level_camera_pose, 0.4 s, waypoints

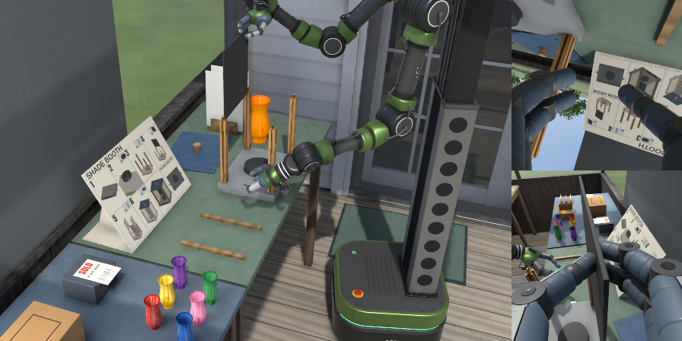R -27 780 2086, -44 28 -85, -89 -6 45, 0, tips 0 -6 145, 12 9 146, -12 8 147. L -3 1154 1716, -62 56 56, -54 21 -81, 38, tips 0 28 145, 12 -27 146, -12 -27 147. Base. Camera 2123, 1 54 84, 100 -1 0
R493695772456528415411494545000t500500500i500500500m500500500 L499788679438556556446521419038t500500500i500500500m500500500 B500500500

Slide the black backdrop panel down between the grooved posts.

R494731772456527415411494545000t500522488i500479488m500479490 Lt500499500m500499500
